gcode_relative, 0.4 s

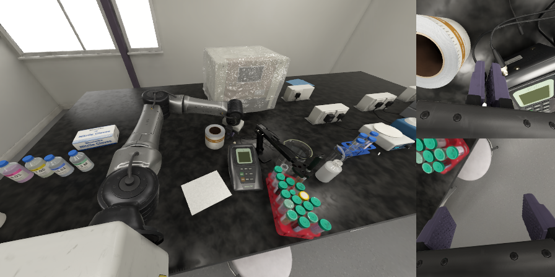R 621 8 336, 0 15 -99, 73 -67 -11, 94. L 404 613 140, 11 24 -96, 69 -72 -9, 7. Camera 175 81 643, 13 70 -70, 98 -18 0

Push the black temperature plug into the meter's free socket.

T2 G91 G1 X33.5 Y22.0 Z-4.6 A0.5 B-0.3 C26.9 S0.4
